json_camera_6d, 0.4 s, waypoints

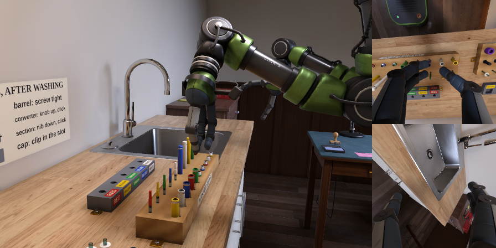R 268 -88 1287, -58 59 57, -53 -80 29, 126, tips 0 -75 146, 12 74 147, -12 74 147. L 30 42 698, -2 98 20, -41 17 -90, 20, tips 0 19 146, 12 -18 147, -12 -18 147. Base. Camera 365, 2 -98 -20
{"right": {"position": [0.268, -0.088, 1.287], "rotation": [-0.623, 0.137, -0.770, -0.529, -0.799, 0.286], "gripper": 0.126, "thumb": [0.000, -0.075, 0.146], "index": [0.012, 0.074, 0.147], "middle": [-0.012, 0.074, 0.147]}, "left": {"position": [0.030, 0.042, 0.698], "rotation": [0.913, 0.099, -0.396, -0.408, 0.171, -0.897], "gripper": 0.020, "thumb": [0.000, 0.019, 0.146], "index": [0.012, -0.018, 0.147], "middle": [-0.012, -0.018, 0.147]}, "base": [0.000, 0.000, 0.000]}

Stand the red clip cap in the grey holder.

{"right": {"position": [0.268, -0.088, 1.286], "rotation": [-0.622, 0.138, -0.770, -0.530, -0.798, 0.285], "gripper": 0.126, "thumb": [0.000, -0.075, 0.146], "index": [0.012, 0.074, 0.147], "middle": [-0.012, 0.074, 0.147]}, "left": {"position": [0.030, 0.042, 0.697], "rotation": [0.913, 0.098, -0.396, -0.407, 0.171, -0.897], "gripper": 0.021, "thumb": [0.000, 0.019, 0.146], "index": [0.012, -0.019, 0.147], "middle": [-0.012, -0.019, 0.147]}, "base": [0.033, -0.067, -0.001]}
